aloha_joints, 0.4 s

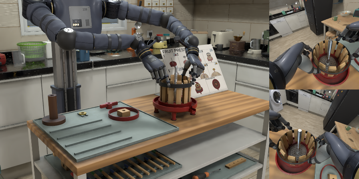R joints 68 -1 -87 74 26 -70 101, 605 148 162, 12 32 -94, 98 -20 6, 53, tips 10 2 125, 11 94 126, 7 45 63, -10 43 56, -22 42 51. L joints 69 57 -88 77 111 -30 -1, 630 276 156, -3 -45 -89, -98 20 -6, 51, tips 11 -3 125, 11 -93 126, 6 -45 63, -10 -43 56, -22 -42 51. Torso joints 881. Base. Camera 1585 -772 499, -76 59 -27, 61 79 0
[1.208, 0.988, -1.533, 1.351, 1.931, -0.519, -0.013, 0.53, 0.011, -0.003, 0.125, 0.011, -0.093, 0.126, 0.006, -0.045, 0.063, -0.010, -0.043, 0.056, -0.022, -0.042, 0.051, 1.180, -0.014, -1.512, 1.288, 0.446, -1.213, 1.762, 0.55, 0.010, 0.002, 0.125, 0.011, 0.094, 0.126, 0.007, 0.045, 0.063, -0.010, 0.043, 0.056, -0.022, 0.042, 0.051, 0.881, 0.000, 0.000, 0.000]

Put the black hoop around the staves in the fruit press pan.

[1.249, 0.984, -1.588, 1.393, 1.818, -0.482, 0.086, 0.37, 0.022, -0.015, 0.126, 0.014, -0.079, 0.127, 0.006, -0.045, 0.063, -0.010, -0.043, 0.056, -0.021, -0.041, 0.051, 1.149, 0.000, -1.508, 1.292, 0.390, -1.147, 1.813, 0.40, 0.025, 0.017, 0.125, 0.013, 0.084, 0.128, 0.007, 0.045, 0.063, -0.010, 0.044, 0.056, -0.021, 0.041, 0.051, 0.881, 0.000, 0.000, 0.000]
